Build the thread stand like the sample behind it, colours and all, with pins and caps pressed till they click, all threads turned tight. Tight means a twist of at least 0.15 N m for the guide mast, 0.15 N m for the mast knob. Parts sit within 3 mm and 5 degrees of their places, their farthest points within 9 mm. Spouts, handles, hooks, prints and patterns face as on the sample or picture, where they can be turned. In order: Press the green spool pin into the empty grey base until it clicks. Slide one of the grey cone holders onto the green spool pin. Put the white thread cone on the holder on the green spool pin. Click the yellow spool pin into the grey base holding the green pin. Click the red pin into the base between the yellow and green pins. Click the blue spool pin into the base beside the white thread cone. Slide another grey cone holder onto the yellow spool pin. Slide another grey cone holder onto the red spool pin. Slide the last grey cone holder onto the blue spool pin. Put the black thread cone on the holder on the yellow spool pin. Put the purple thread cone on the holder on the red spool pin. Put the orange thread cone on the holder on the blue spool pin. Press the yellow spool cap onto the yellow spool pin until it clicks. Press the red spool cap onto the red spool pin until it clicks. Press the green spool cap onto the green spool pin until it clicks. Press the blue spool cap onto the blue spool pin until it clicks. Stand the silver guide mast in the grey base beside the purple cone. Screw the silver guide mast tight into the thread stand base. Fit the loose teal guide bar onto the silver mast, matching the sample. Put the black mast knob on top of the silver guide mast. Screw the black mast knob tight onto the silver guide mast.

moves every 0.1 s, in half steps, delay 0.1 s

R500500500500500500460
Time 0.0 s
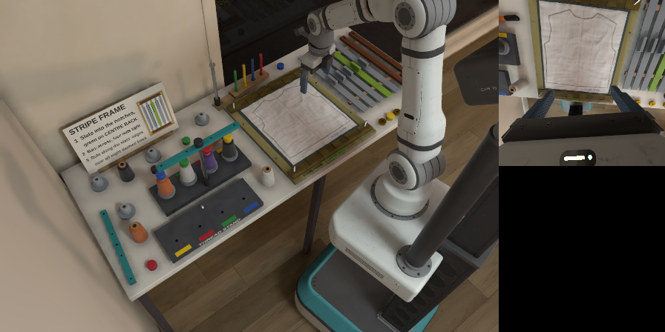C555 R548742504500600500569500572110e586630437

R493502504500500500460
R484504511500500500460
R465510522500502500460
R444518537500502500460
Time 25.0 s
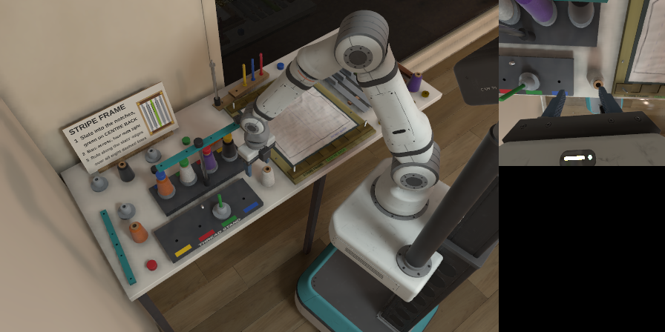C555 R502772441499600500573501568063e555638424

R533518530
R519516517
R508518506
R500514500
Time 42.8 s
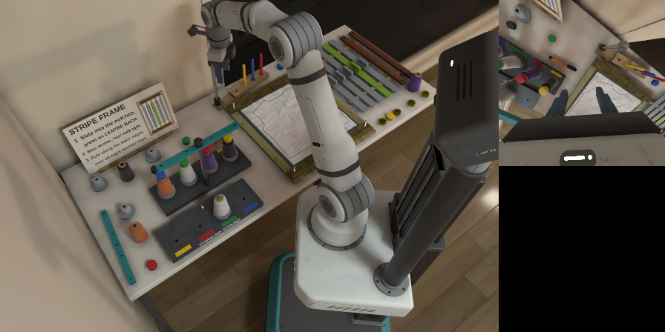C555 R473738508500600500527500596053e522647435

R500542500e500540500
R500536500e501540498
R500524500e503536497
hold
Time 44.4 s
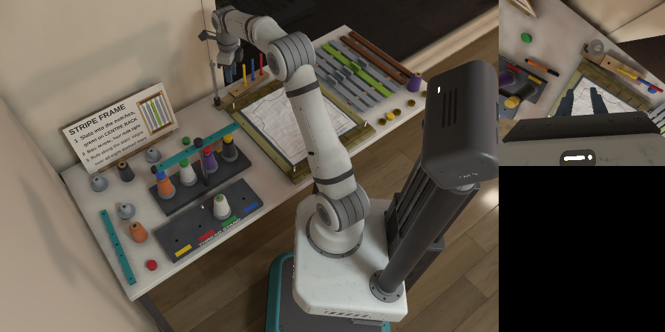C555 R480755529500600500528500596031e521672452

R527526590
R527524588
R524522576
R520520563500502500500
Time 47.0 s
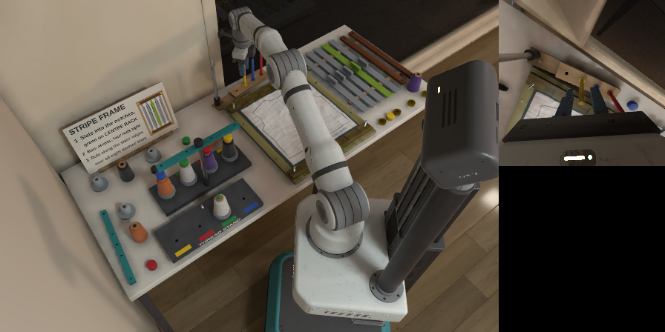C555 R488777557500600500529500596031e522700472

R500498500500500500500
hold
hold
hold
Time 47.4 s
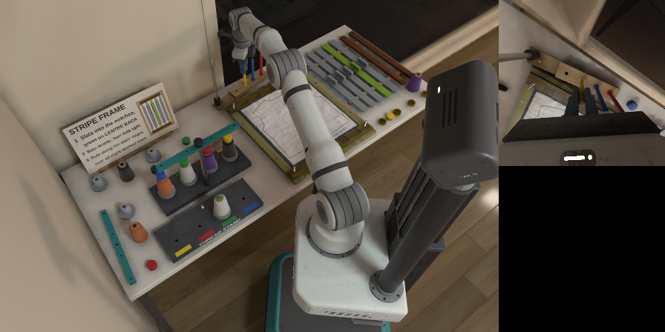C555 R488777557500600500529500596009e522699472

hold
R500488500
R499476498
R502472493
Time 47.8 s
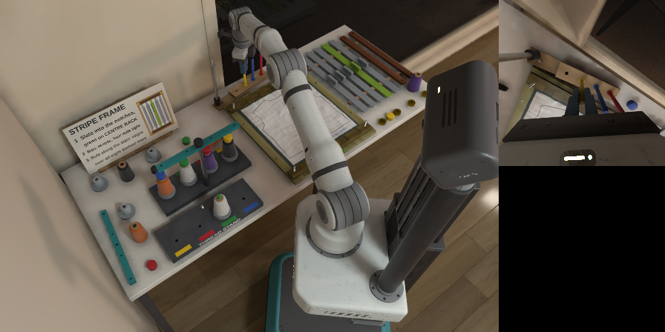C555 R488775557500600500529500596009e522698472

R506474484
R515468465500502500500
R525462443500506500500
R532456420500506500500
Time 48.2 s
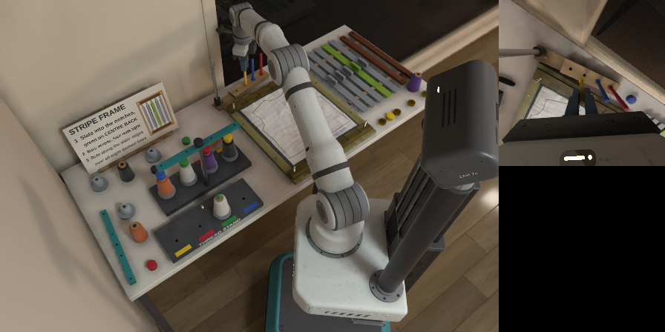C555 R490769552500600501530500595009e524686465

R532454408498506499500
R531454402498506499500
R531458402500508500500
R528462399500508500500
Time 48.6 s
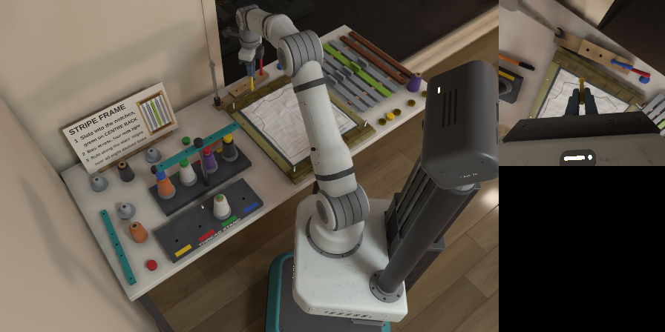C555 R497759532500600501535499594009e531665448

R523462398498508499500
R519464397498508499500
R514468394498508501500
R509470392498508501500
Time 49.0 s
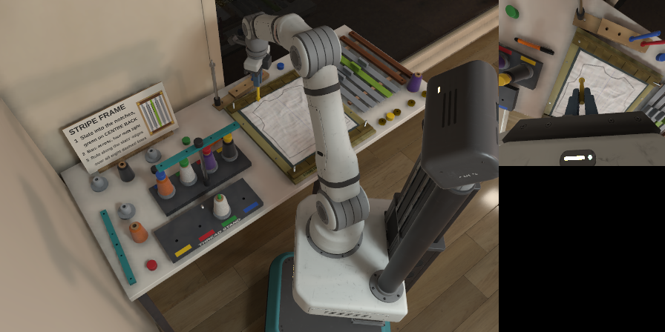C555 R502752512500600501540499592009e535654434

R505472393498508499500
R499474394498508499500
R495476393500510500500
R488478391500510500500
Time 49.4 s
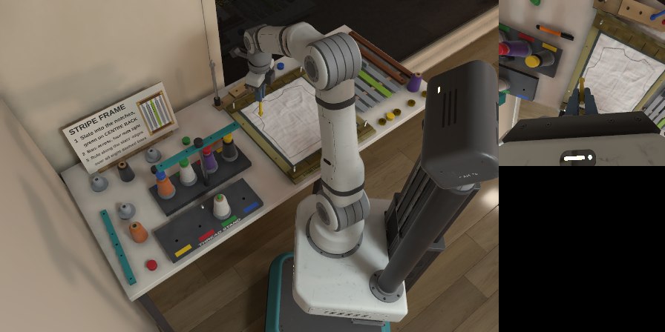C555 R503745486500600501547500589009e543643410

R482480393498510501500
R477482394498508501500
R470486394498508501500
R462488396498510501500
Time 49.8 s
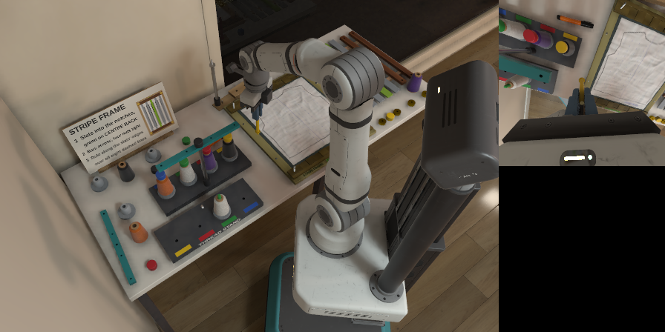C555 R499742462500600501553499585009e550640394

R455490400498510501500
R450492402498510501500
R446496403498508501500
R439500407498508501500
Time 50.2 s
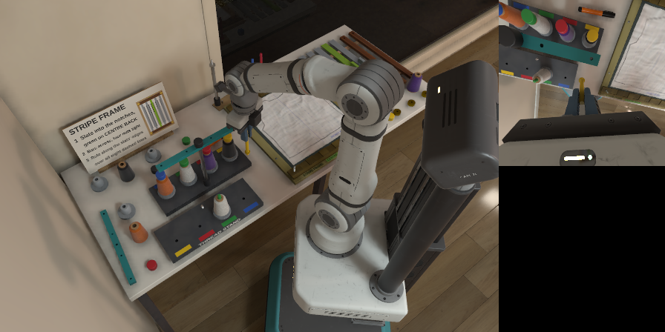C555 R489740440500600501559499581009e555640387

R433502409498510501500
R428506412498510501500
R425508417498508501500
R420514421498508501500
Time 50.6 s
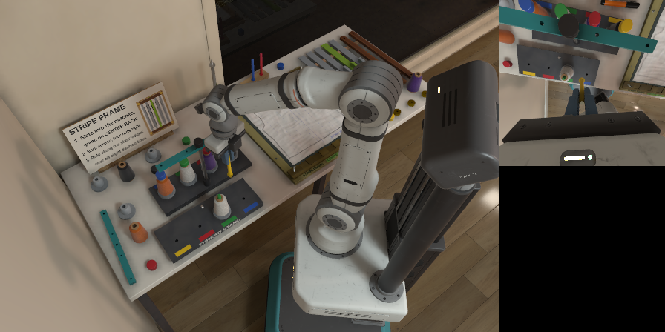C555 R475741420500600501564500577009e551640389

R418518423500508500500
R415524426500508500500
R414530431498508501500
R414540437498506501500
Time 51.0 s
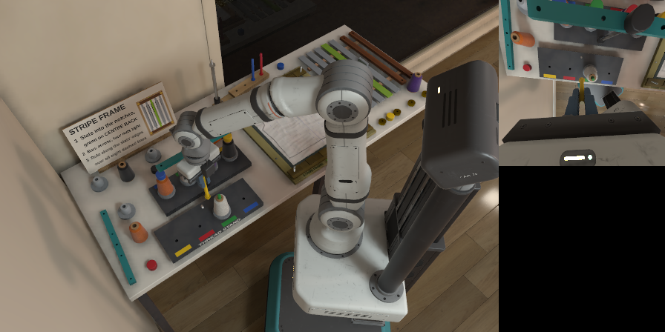C555 R460744406500600501568499573009e540641390

R417550440499506502500
R423562447499506502500
R432570457501506502500
R451574472
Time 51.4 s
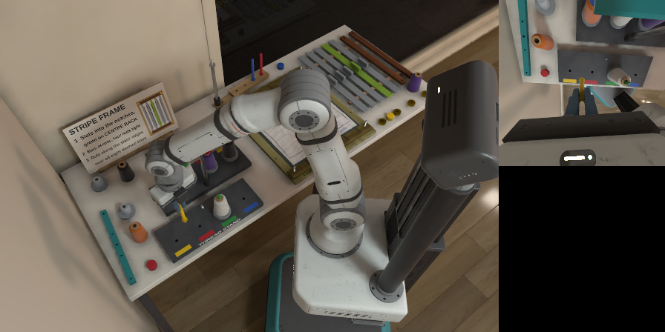C555 R444755393500600500572500570009e521646389

R472568483
R488548493
R495530497
R498514501
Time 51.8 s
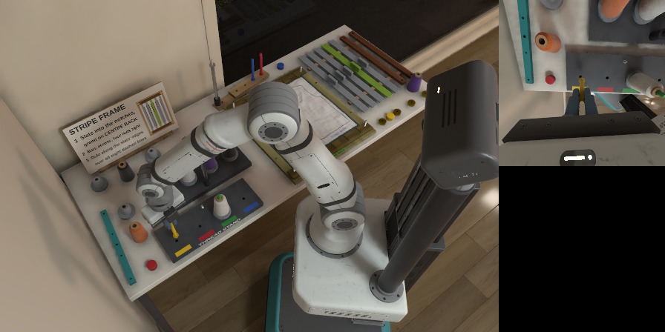C555 R437769389500600501573500568009e509651387

R500504500
hold
hold
R500500500
hold
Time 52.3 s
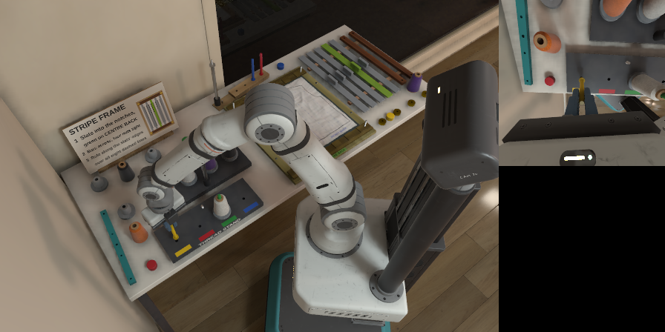C555 R436771389500600501573500568009e508652387

hold
R500502500
R499504498
R499506498
R499508498
R499510498
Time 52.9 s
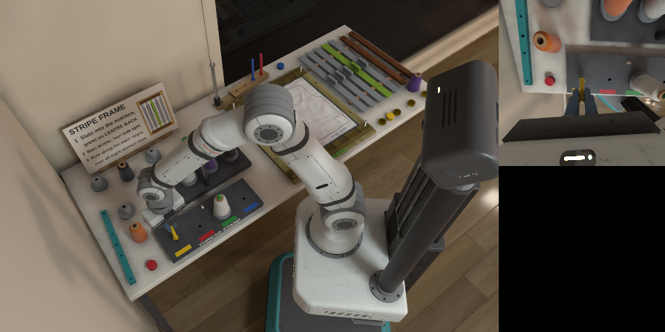C555 R436772388500600501573500568009e507652387

R499510498
R500510500
R500510500
R500510500
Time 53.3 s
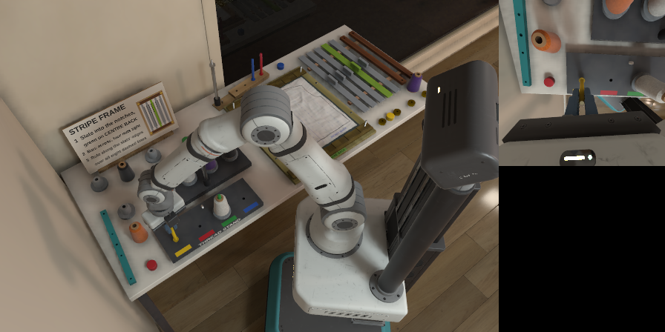C555 R436774388499600501573500569009e505653387

R500514500499500498500
R500516500
R500516500
R502520499
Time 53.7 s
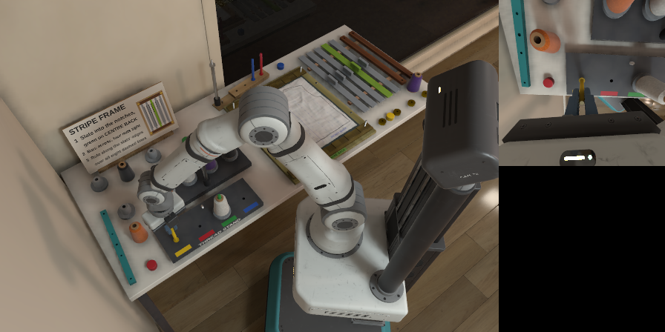C555 R436775388500600501573500568009e504653387

R500524500
R500528500
R498498501
R500494500
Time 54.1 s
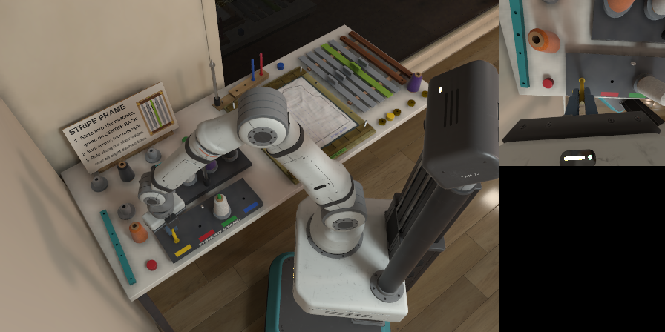C555 R436776388500600500573500569009e504654387

hold
hold
hold
hold
R502498499
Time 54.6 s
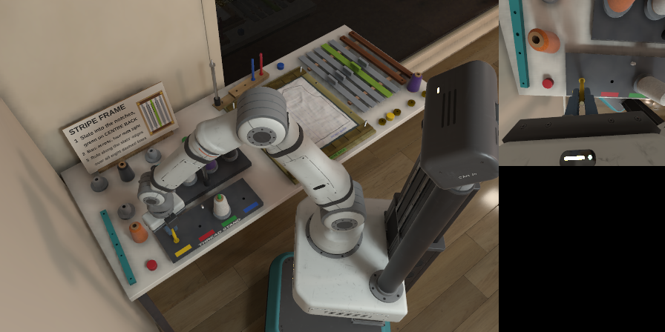C555 R436776388500600500573500568009e504654387

R502502499
R502504499
hold
hold
R500500500
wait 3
R500500500500500500510
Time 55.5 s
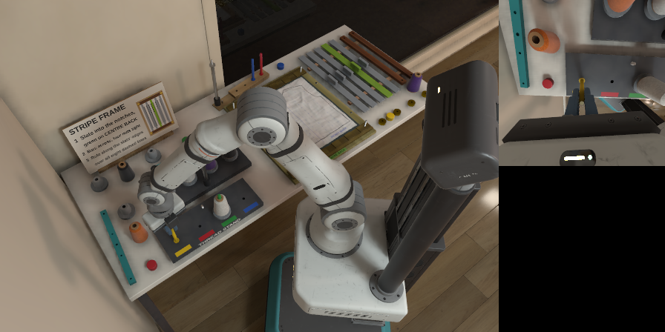C555 R436776388500600500573500568009e504654387

R502502499500500500506
R502504499
hold
R500496500498500501506
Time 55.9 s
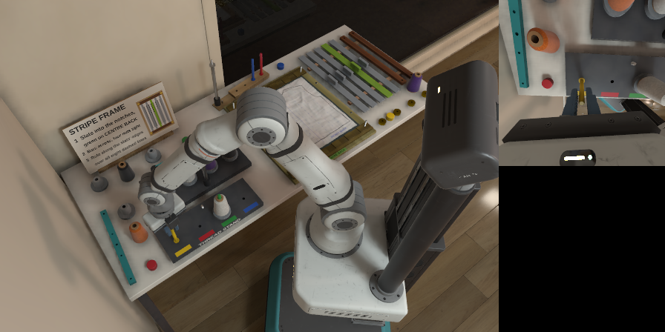C555 R436777388500600500573500568015e504654387

R500482500
R500466500
R500452500
R502448501502500499511
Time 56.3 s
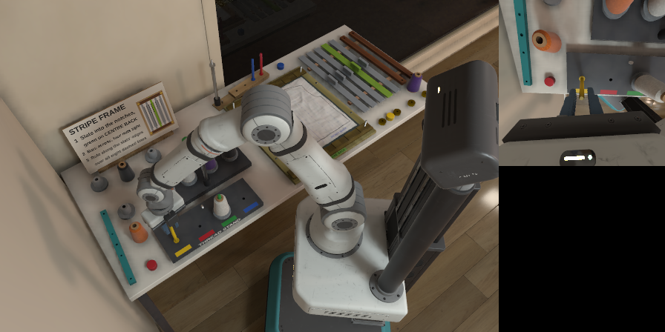C555 R436770388500600500573500568021e508652387

R504458505
R510466512
R522458525
R536446540501498502500
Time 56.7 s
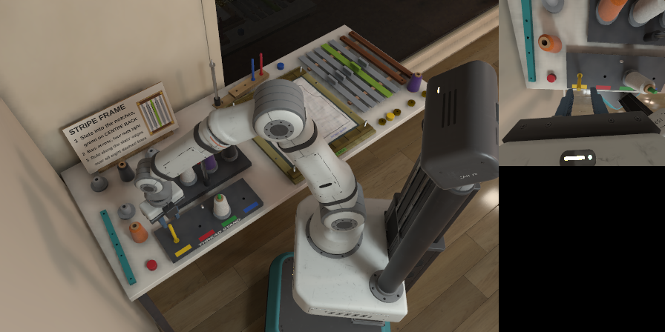C555 R438761391500600500573500568032e515648388

R547436555501496502500
R551432564502494501500
R551434569502494501500
R552438573502496501500
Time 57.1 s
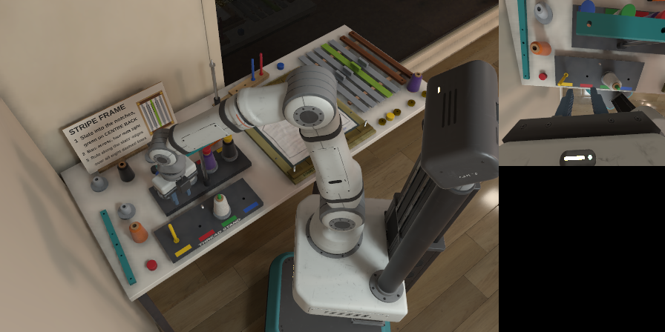C555 R449747404498600501570501571032e531643391

R551444579502496501500
R550448583502494501500
R549456586502494501500
R546462591504494501500
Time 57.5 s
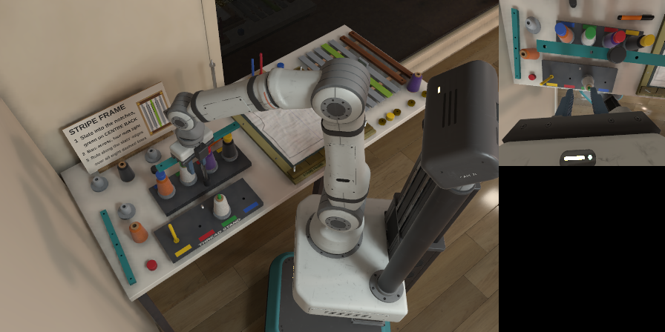C555 R459736420496600502568501574032e541641391

R544470596504494501500
R542476598502494501500
R539484601502494501500
R538492604503494503500
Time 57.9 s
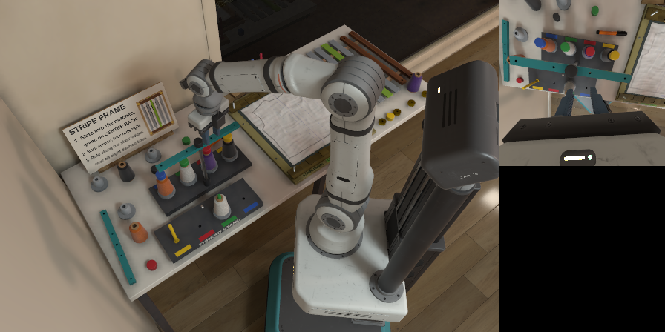C555 R470730443494600504564501577032e546640393

R534498605503494503500
R532502605504494501500
R530508606504494501500
R528514606503494503500
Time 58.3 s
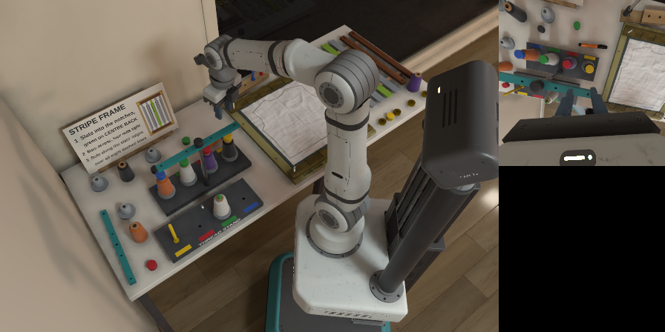C555 R476729463492600505561500579032e544641397

R526518609503494503500
R524520608503494503500
R523524606504494501500
R523526606504494501500
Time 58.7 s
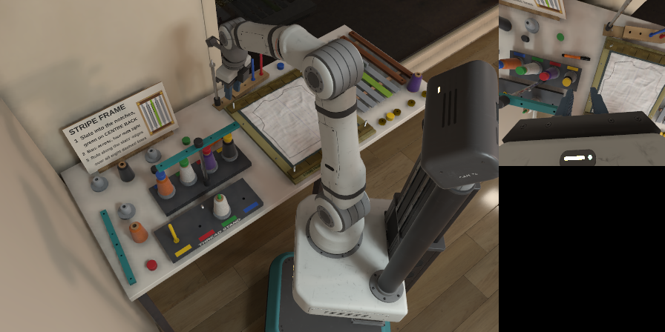C555 R483734489490599506556500583032e538645413

R522528606503494503500
R521530604503496503500
R521530604503494503500
R520532602503494503500
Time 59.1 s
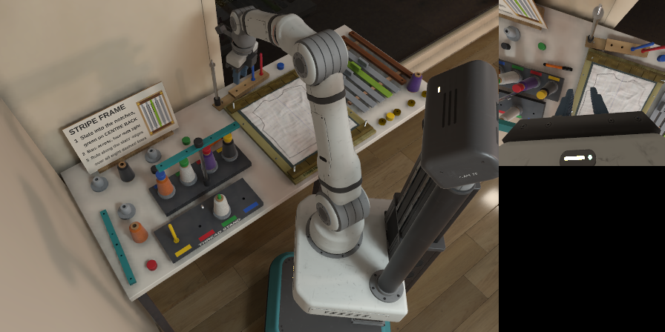C555 R488740512487599507553501585032e534651429

R520534602503494503500
R522534602503494503500
R522534602503496503500
R524534601503496503500
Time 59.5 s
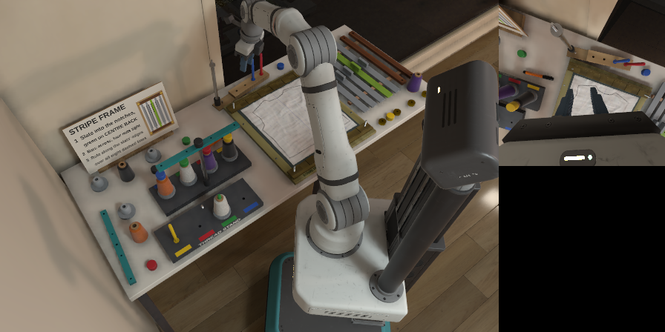C555 R493747534484598508549501587032e533662446

R524534601503494503500
R526536599502494501500
R528536598502494501500
R527534594503494503500
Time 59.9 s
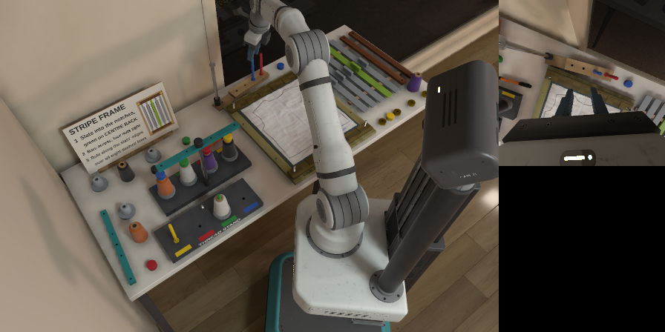C555 R498754554483598508545500589032e533674459

R526532584503496503500
R521528569503498503500
R515522548502498501500
R510520526
